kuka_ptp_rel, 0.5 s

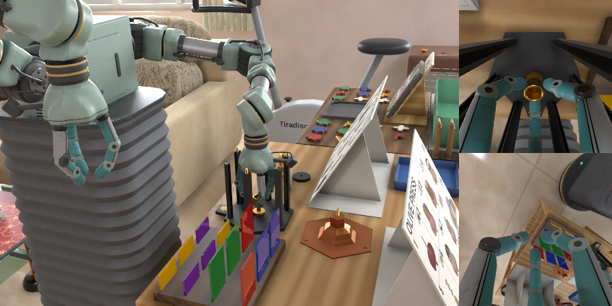R joints -8 127 6 113 -82 87 87, 367 -426 1099, 0 0 -100, 0 100 0, 23, tips 0 -20 147, 17 10 146, -17 10 146. L joints 81 17 -100 92 -128 92 -10, 486 41 818, 0 0 -100, 52 -86 0, 30, tips 0 22 145, 21 -13 146, -20 -12 146. Torso joints 362. Base. Camera 852 -962 1412, -37 84 -40, 92 38 -6

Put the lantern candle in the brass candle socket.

R: GRIP(24.1)
L: PTP_REL {A1 10.64, A2 1.34, A3 3.24, A4 4.62, A5 6.77, A6 7.73, A7 -2.04}
L: GRIP(40.8)
L: SET_thumb({thumb_x 0.0, thumb_y 3.9, thumb_z 1.0})
L: SET_index({index_x 2.1, index_y -1.1, index_z 1.0})
L: SET_middle({middle_x -3.6, middle_y -1.0, middle_z 1.0})
